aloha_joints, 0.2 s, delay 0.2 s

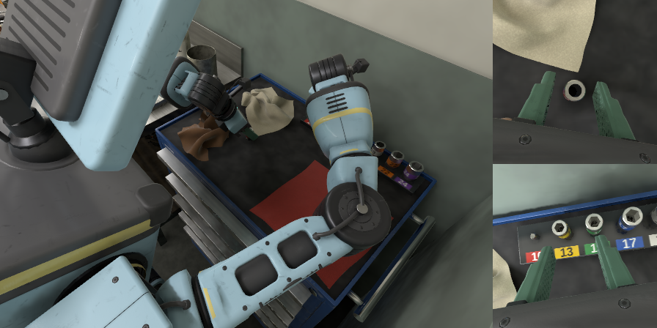R joints 116 21 -80 71 64 -77 48, 711 -124 255, 56 3 -83, 5 -100 0, 45. L joints 103 27 -79 111 53 -83 64, 544 47 174, 54 -17 -82, -31 -95 0, 42. Torso joints 436. Base. Camera 117 -381 761, 44 45 -78, 73 -69 1
[1.800, 0.479, -1.382, 1.935, 0.919, -1.457, 1.109, 0.38, 2.021, 0.361, -1.401, 1.231, 1.112, -1.344, 0.830, 0.41, 0.436, 0.000, 0.000, 0.000]

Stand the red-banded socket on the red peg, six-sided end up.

[1.800, 0.479, -1.382, 1.935, 0.919, -1.457, 1.109, 0.00, 2.021, 0.361, -1.401, 1.231, 1.112, -1.343, 0.830, 0.41, 0.436, 0.000, 0.000, 0.000]
